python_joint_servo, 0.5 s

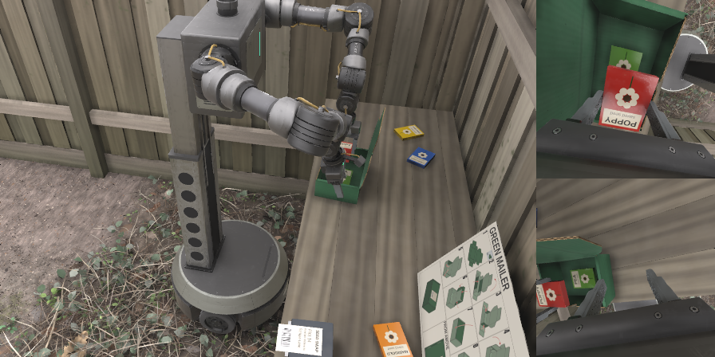R joints 95 39 -122 124 -48 -24 -12, 466 -209 962, 26 20 -94, 0 -98 -21, 70. L joints 92 1 -120 98 -60 -3 -89, 452 37 922, 0 0 -100, -100 10 -1, 74. Torso joints 841. Base. Camera 454 -1369 1948, -15 75 -65, 98 20 1
right.servo_j([1.666, 0.678, -2.130, 2.159, -0.841, -0.426, -0.211])
right.gripper.move(0.070)
left.servo_j([1.604, 0.018, -2.089, 1.718, -1.054, -0.045, -1.558])
left.gripper.move(0.074)
torso.move(0.841)
base.move(0.000, 0.000, 0.000)

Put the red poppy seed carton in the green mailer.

right.servo_j([1.667, 0.676, -2.130, 2.160, -0.842, -0.427, -0.209])
left.servo_j([1.511, -0.062, -2.129, 1.535, -1.014, -0.046, -1.635])
left.gripper.move(0.072)
